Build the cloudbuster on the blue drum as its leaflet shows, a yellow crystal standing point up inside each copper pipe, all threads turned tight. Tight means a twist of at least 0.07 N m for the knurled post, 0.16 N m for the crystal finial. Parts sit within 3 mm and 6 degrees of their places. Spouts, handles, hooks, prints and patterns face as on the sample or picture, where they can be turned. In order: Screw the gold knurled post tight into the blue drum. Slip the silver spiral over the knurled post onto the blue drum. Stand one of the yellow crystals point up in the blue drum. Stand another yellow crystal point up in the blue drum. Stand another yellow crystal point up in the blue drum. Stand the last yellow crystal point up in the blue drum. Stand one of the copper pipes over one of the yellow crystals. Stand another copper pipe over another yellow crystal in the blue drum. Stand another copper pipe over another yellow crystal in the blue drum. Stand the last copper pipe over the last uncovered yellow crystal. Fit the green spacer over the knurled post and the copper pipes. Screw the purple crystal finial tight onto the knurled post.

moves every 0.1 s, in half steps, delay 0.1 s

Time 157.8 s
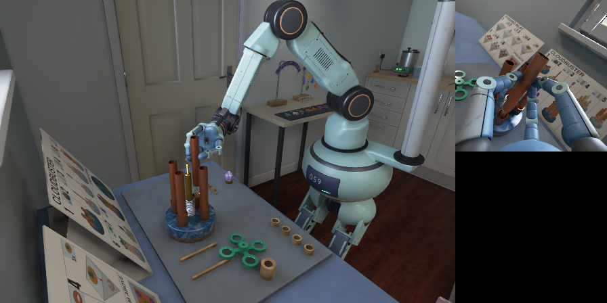C525 R479578408468503405405500532011t500475647i503506646m493506644e541499472

R500512500
R500512500
R500510500
R500510500
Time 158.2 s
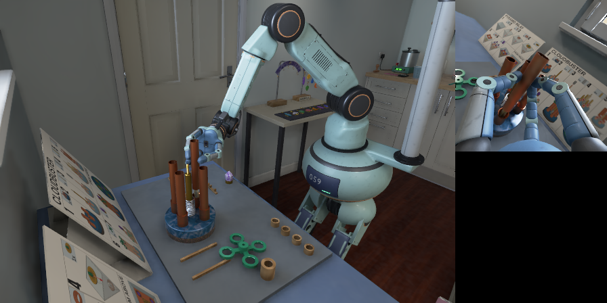C525 R479580408468503405405500532011t500475647i503506646m493506644e539501472

R500512500
R500512500
R500510500
R500510500
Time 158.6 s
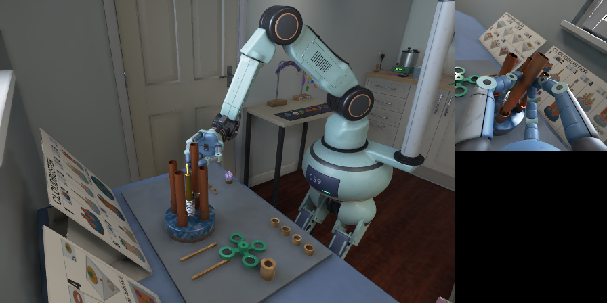C525 R479582408468503405405500532011t500475647i503506646m493506644e538502472

R500510500
R500512500
R500512500
R500510500
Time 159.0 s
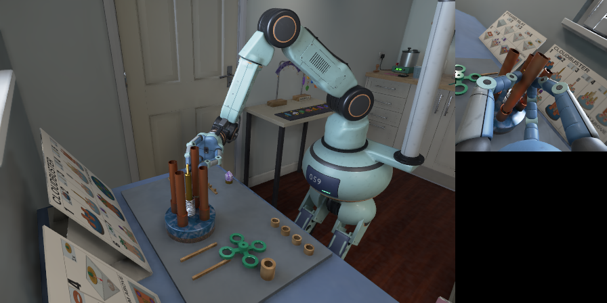C525 R479585408468503405405499532011t500475647i503506646m493506644e537504471

R500510500
R500512500
R500512500
R500510500
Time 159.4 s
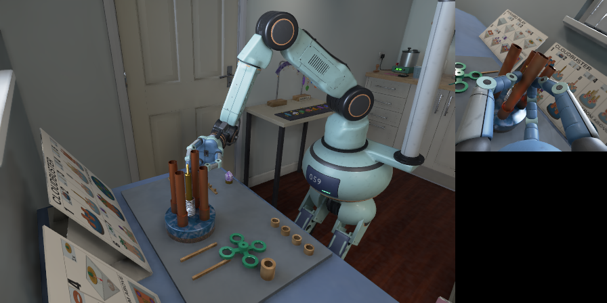C525 R479587408468503405405500532011t500475647i503506646m493506644e535506471

R500510500
R500512500
R500512500
R500510500
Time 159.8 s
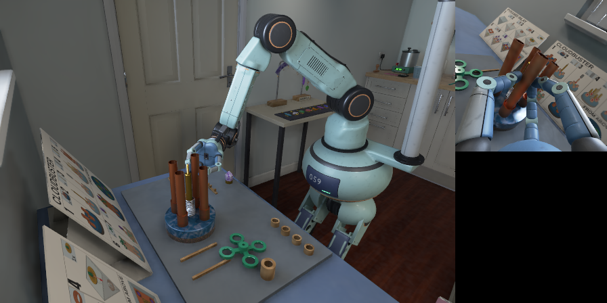C525 R479590408468503405405500532011t500475647i503506646m493506644e534508471

R500510500
R500512500
R500510500
R500500500t500521491i480484483m518488487
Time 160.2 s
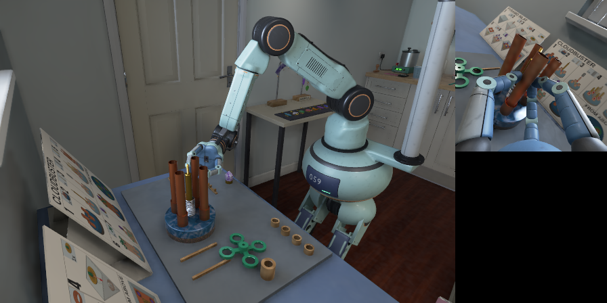C525 R479592408468503405405499532011t500475647i504506646m493506644e533509471

Rt500523489i477483479m520486484
hold
hold
hold
hold
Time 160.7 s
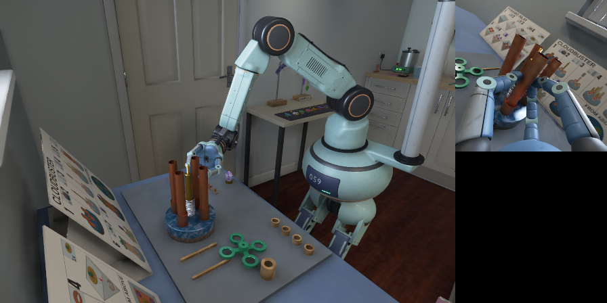C525 R479591408468503405405500532011t500475647i503506646m493505644e533509471

Ri478484481m520487485
Rt500511496i489492492m510494494
Rt500499500i500500501m500500501
Rt500498500i502501500m498501500
Rt500496500i503502500m496502500
Rt500492499i513506499m488506500
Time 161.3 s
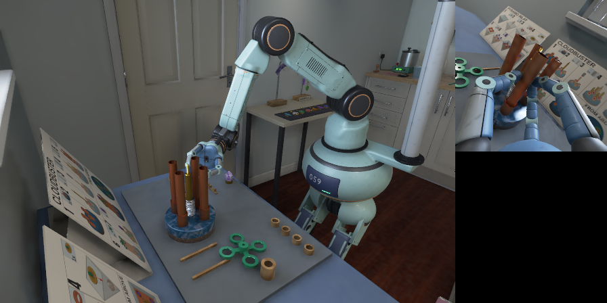C525 R479591408468503405405500532015t500473647i505507647m492507645e533509471

Rt500492499i517507500m487506501
Rt500497500m489505502
Rt500504500m493503501
Rt500508500i504501500
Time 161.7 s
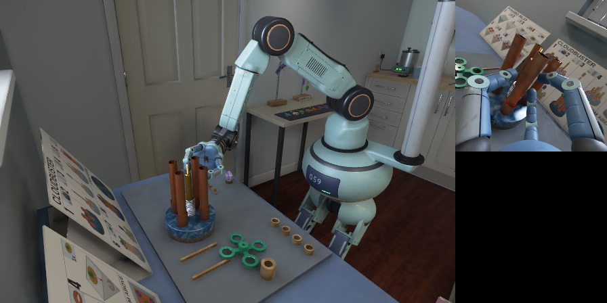C525 R479592408468503405405500532038t500465646i519513646m480512646e533509471

Rt500506500i502500500
hold
hold
R502498501
